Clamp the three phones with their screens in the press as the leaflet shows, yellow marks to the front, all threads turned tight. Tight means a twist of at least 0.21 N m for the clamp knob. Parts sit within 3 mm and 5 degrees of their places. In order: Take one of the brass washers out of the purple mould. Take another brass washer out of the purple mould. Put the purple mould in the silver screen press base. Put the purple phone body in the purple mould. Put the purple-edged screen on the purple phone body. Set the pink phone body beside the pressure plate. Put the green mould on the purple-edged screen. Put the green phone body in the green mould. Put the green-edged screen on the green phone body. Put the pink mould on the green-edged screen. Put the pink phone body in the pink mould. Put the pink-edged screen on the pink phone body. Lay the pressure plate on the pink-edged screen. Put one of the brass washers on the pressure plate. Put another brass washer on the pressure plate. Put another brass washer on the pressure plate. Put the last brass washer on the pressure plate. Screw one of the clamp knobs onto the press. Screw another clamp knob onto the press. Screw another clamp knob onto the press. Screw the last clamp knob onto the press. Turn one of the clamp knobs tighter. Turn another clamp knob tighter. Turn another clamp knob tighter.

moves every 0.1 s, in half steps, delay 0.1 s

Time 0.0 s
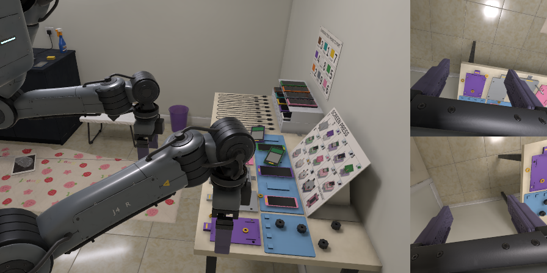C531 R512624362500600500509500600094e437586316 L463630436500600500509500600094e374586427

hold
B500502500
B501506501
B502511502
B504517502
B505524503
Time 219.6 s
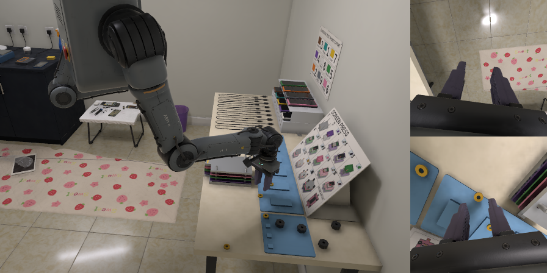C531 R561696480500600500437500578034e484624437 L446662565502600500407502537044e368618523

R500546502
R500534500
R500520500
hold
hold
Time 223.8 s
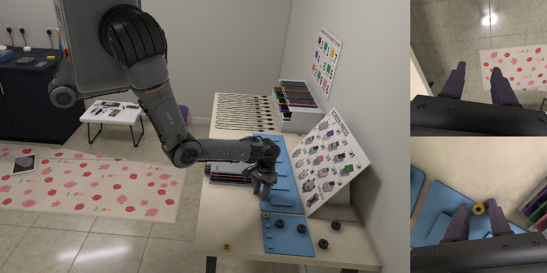C531 R561705480500600500438500578034e486623439 L446662565502600500407502537044e368618523

hold
R500500500500500500476
hold
hold
hold
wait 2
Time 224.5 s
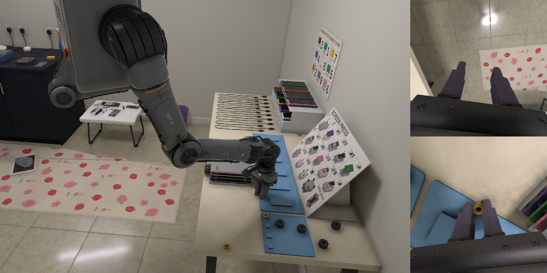C531 R561705480500600500438500578018e486623439 L446662565502600500407502537044e368618523

R500498500
R500486500
R500470500
R496444501500502500500
R487422505
R468416514500504500500
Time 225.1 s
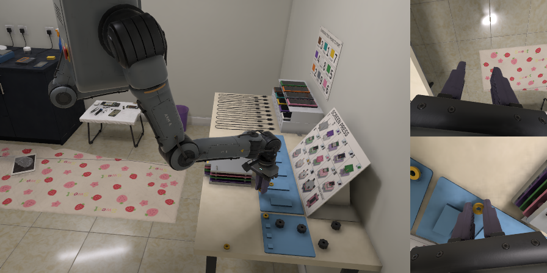C531 R561696480500600500438500579018e484624437 L446662565502600500407502537044e368618523

R450420524500508500500
R430438533500512502500
R413460539500512502500
R405480543499514502500
R402494546499514502500
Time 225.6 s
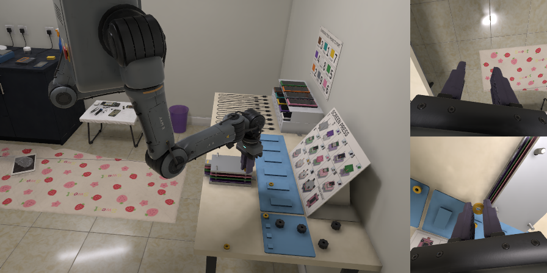C531 R541678490500600500447500585018e474627429 L446662565502600499407502537044e368618523

R404500545500514500500
R407500542500514500500
R424500534500512502500
R447500527500508502500
R473500515
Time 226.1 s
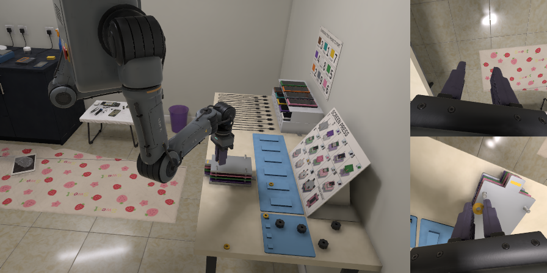C531 R518678500500600499457501590018e470627425 L446662565502600500407502537044e368618523

hold
hold
hold
R500516500
R502530501
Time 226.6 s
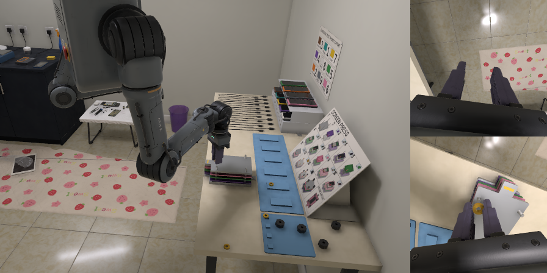C531 R518680500500600499457500590018e470627426 L446662565502600500407502537044e368618523

R500528502502502500500
R500522500
R500520500
R500520500
R500518500
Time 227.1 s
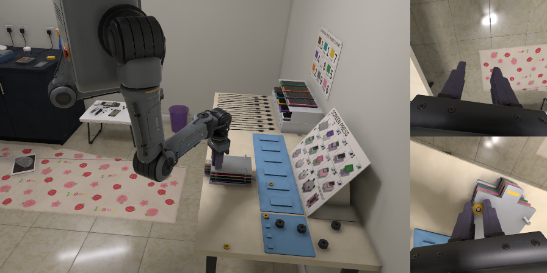C531 R518686501500600500458500591018e467627427 L446662565502600500407502537044e368618523

R500516500
hold
hold
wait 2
R500500500500500500512
hold
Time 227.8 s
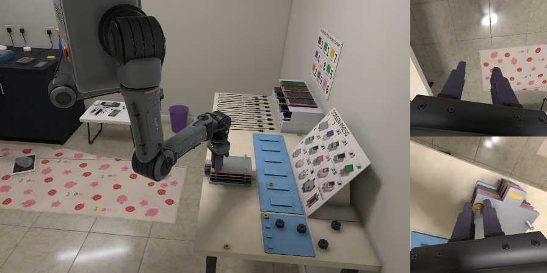C531 R518688501500600500458500591018e467627428 L446662565502600500407502537044e368618523

hold
hold
R502498500
R502484500
R500470500
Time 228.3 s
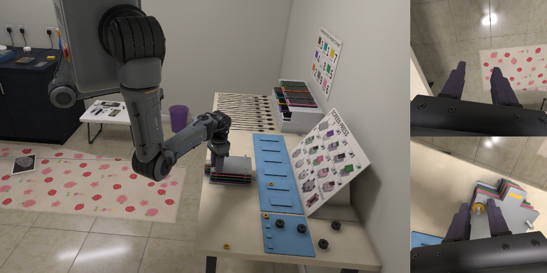C531 R518687501500600500458500591030e467627427 L446662565502600500407502537044e368618523

R500462500
R500460500
R500476500
hold
R498500500
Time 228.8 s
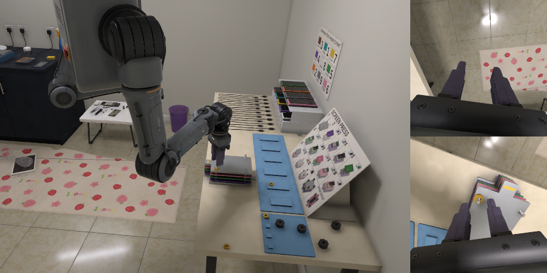C531 R518680501500600500458500591030e469627426 L446662565502600500407502537044e368618522

hold
hold
hold
B501504500
B503515500
B505529500
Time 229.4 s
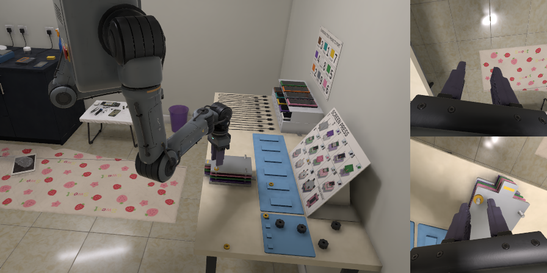C531 R517680502500600500458500591030e469627428 L446662567502600499407502537044e367618525

B507543500
B509552500
B510555500
B509552501
B508544501
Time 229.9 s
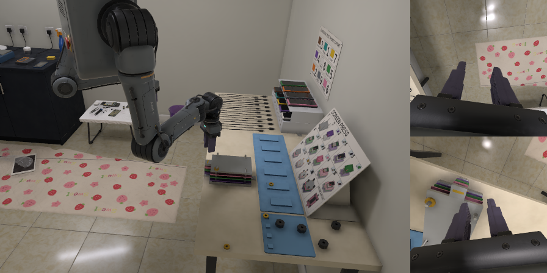C531 R509680530500600501458499591030e460627454 L437662594502600500407502537044e359618551

B506533500
B503518500
hold
hold
hold
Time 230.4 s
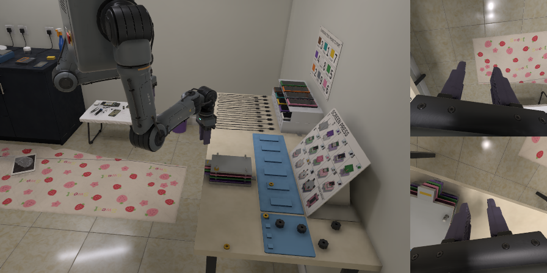C531 R506680538500600500458500591030e458627463 L434662602502600499407502537044e356618560

hold
hold
hold
hold
hold
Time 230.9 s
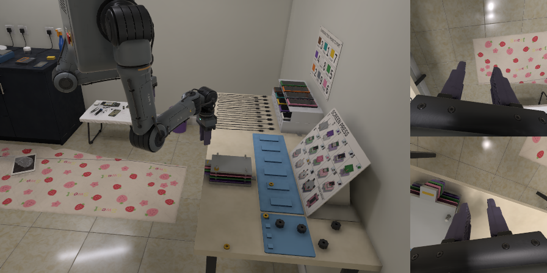C531 R506680538500600500458500591030e458627463 L434662602502600500407502537044e356618560

R524500486500498500503
R550500470
R576500454500498500500
R590500446500496500500
R598500442500494500500
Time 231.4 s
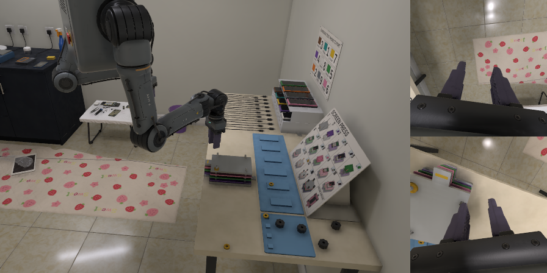C531 R518680531500600500456500590033e458627464 L434662602502600500407502537044e356618560

R599500440
R599500440500496498500
R599500440500494498500
R597500441
R597500441500496500500
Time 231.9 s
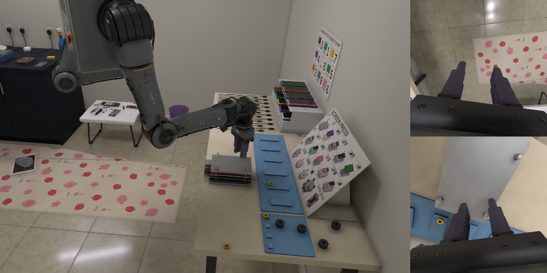C531 R548680513500600501452499588033e469625469 L434662602502600500407502537044e356618560

R598504442500494500500
R594510443498496499500
R586522447498496499500
R574536454
R549546470
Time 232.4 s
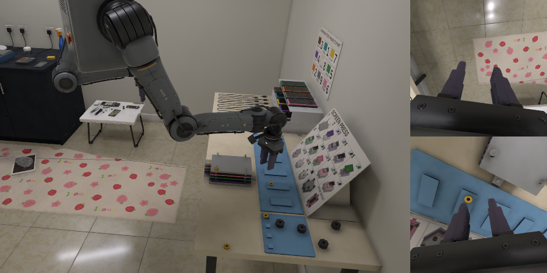C531 R572685498499600500448499585033e487619472 L434662602502600500407502537044e356618560

R522546487
R505530497
R500510500
hold
hold
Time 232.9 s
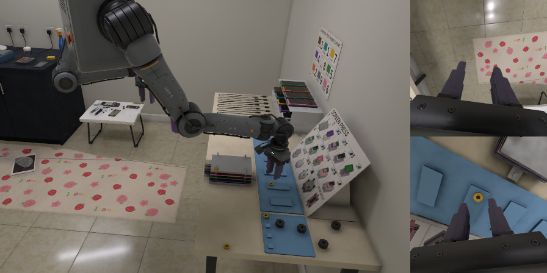C531 R575691496500600500448500586033e490617472 L434662602502600500407502537044e356618560

hold
hold
R502522500500498500500
R502544500
R500546500
R500538500501500498500
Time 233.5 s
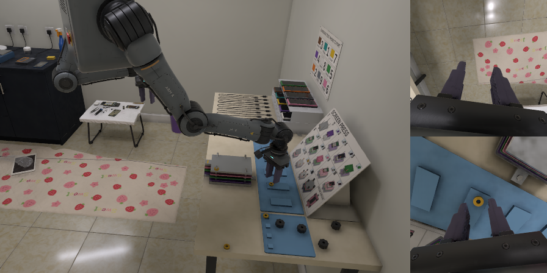C531 R575699496499600500447500585033e493616473 L434662602502600500407502537044e356618560

R502530500
R500520500
R502508500
R500502500
hold
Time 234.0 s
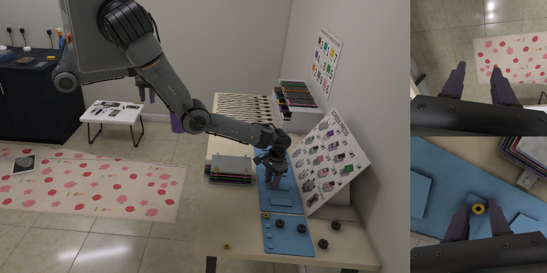C531 R575703496500600500447500585033e494615474 L434662602502600500407502537044e356618560

hold
hold
R500476500
R500452500
R500446500
R498452500
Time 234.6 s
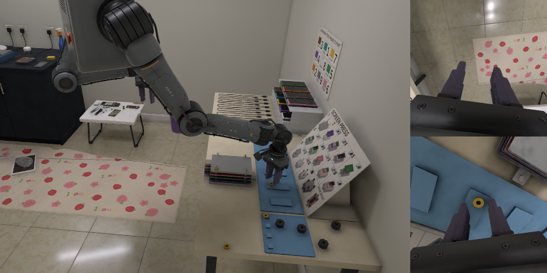C531 R575695496501600500447500585033e491617473 L434662602502600500407502537044e356618560

R500470500
R500490500
hold
hold
R500522500
R502544500498500500500
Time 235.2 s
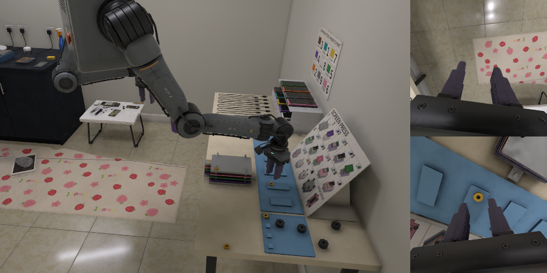C531 R575691496500600500447500585033e490617472 L434662602502600500407502537044e356618560

R500548500
R500540500
R500530500
R500520500
R502508500
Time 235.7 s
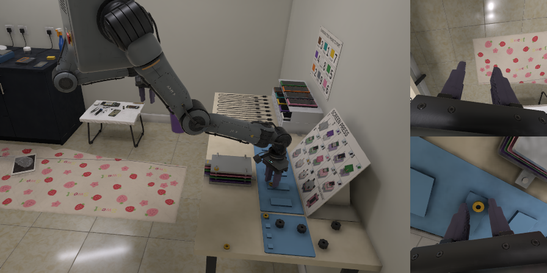C531 R575703496500600499447500585033e494614474 L434662602502600500407502537044e356618560

hold
hold
hold
R500478500
R500454500
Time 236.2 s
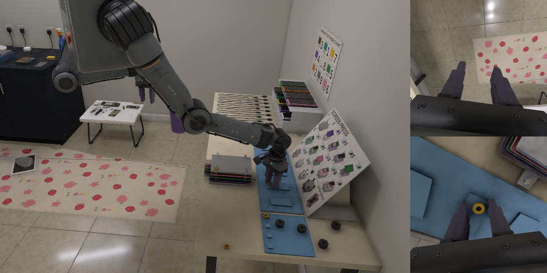C531 R575701496500600500447500585033e494615473 L434662602502600500407502537044e356618560

R500444500
R498450500
R500470502
hold
R500500500
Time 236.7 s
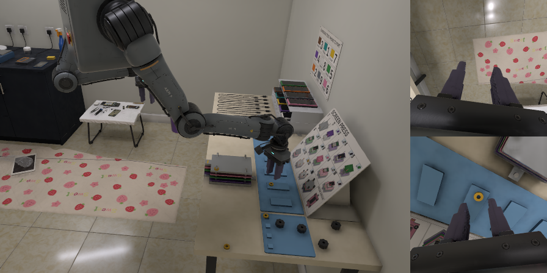C531 R575691496500600500447501585033e490617472 L434662602502600500407502537044e356618560

hold
R500504498
R500522500
R500540500
R500544500
R500540500
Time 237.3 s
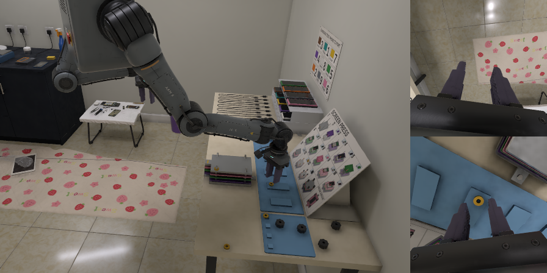C531 R575699496500600499447500585033e492616473 L434662602502600500407502537044e356618560

R500530500
R500520500
R500510500
hold
hold
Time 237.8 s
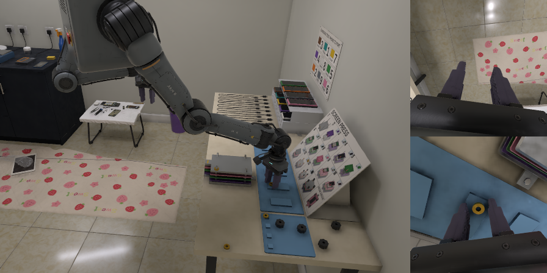C531 R575703496500600500447500585033e494614474 L434662602502600500407502537044e356618560

R500500500500500500477
hold
hold
hold
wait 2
R500498500
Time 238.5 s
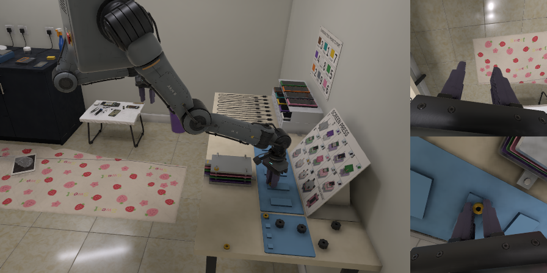C531 R575703496500600500447500585017e494614474 L434662602502600500407502537044e356618560

R500486500
R500470500500500500504
R497444503500502500500
R490424509500504502500
R477416524500512502500
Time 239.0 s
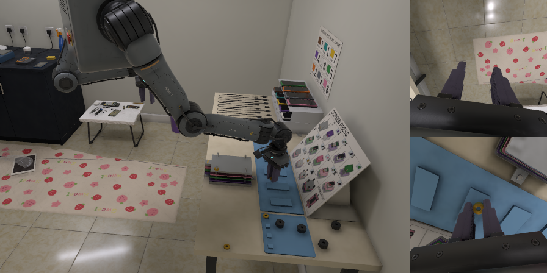C531 R575694496500600500448501586017e491617472 L434662602502600500407502537044e356618560

R462420540500522500500
R444444558500532500500
R432468569500538502500
R427488574500542502500
R428496572500542500500
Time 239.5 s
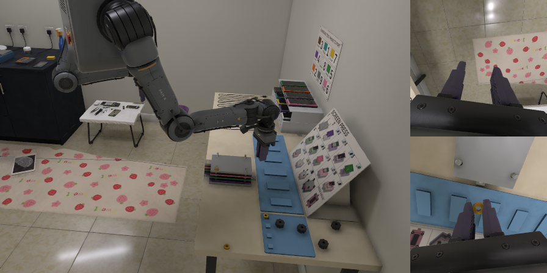C531 R559678512500600500477500597017e478622473 L434662602502600500407502537044e356618560

R442500559500532500500
R459500542500522502500
R478500521500512502500
hold
R500500500
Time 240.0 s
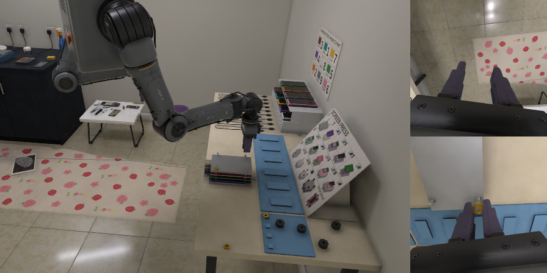C531 R550678522500600500495500600017e475623474 L434662602502600500407502537044e356618560

R500500500500500500500
R500502502
R502516500
R502528500
R502528500
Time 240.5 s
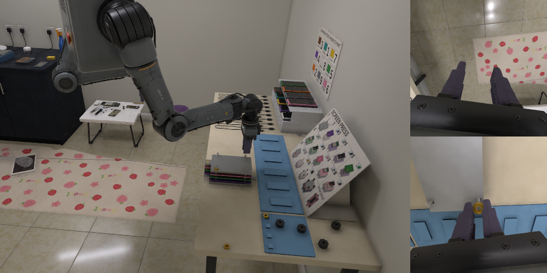C531 R550682522500600500495500600017e474623475 L434662602502600500407502537044e356618560

R500522500
R500520500
R500522500
R500518500
R500514500
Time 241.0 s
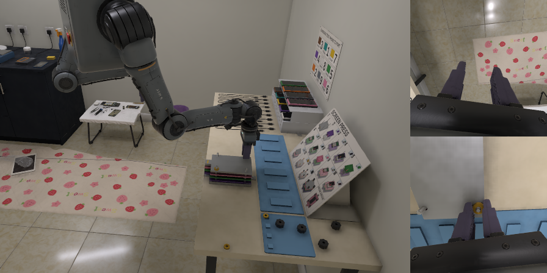C531 R550687522500600500495500600017e474623477 L434662602502600500407502537044e356618560

hold
R500502500
hold
hold
R500500500500500500513
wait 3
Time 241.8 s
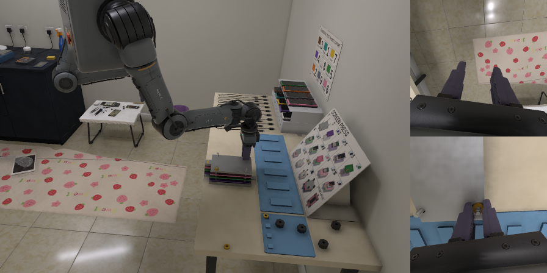C531 R550689522500600500495500600018e474623477 L434662602502600500407502537044e356618560

hold
hold
R500492500
R500476500
R502464500
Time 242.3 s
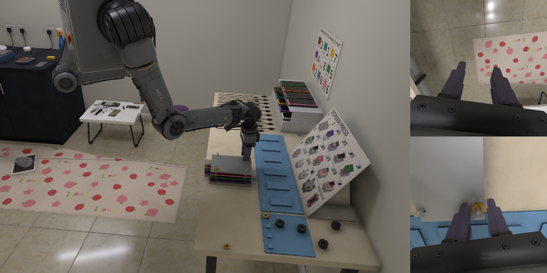C531 R550687522500600500495500600030e474623476 L434662602502600500407502537044e356618560

R500460500
R500468500
R500484500
hold
R500500500
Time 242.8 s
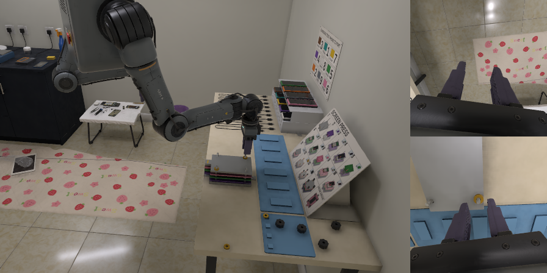C531 R550680522500600500495500600030e475623474 L434662602502600500407502537044e356618560

hold
R501500487500500500503
R506500464
R510500436500498500500
R513500415500496500500
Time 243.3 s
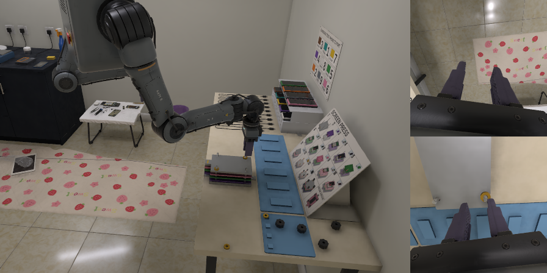C531 R551679517500600500495500600030e474623473 L434662602502600500407502537044e356618560

R516500402500494500500
R517502397500494500500
R517500397500494500500
R517500397
R517500397498496500500
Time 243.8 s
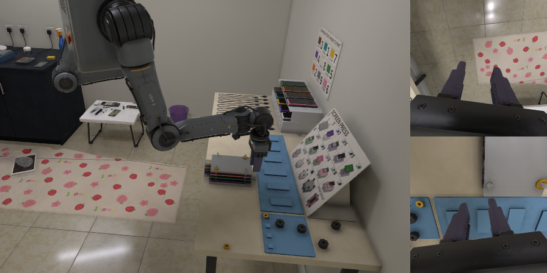C531 R556680487500600500490500599033e469626463 L434662602502600499407502537044e356618560

R517502397498494500500
R516506400500494500500
R514510402500494500500
R514520409
R514530419498496499500
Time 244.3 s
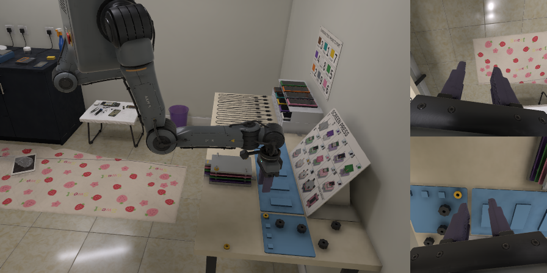C531 R560682459500600500485500599033e470625459 L434662602502600499407502537044e356618560

R511540440
R505544468500498500500
R502536489
hold
R500504500
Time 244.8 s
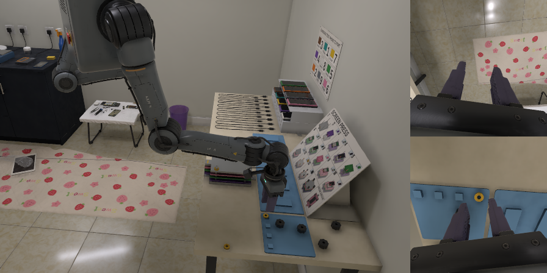C531 R561691451500600500483500598033e472625459 L434662602502600500407502537044e356618560

R500500500
hold
R500512500
R500534502
R500546502
R500544502
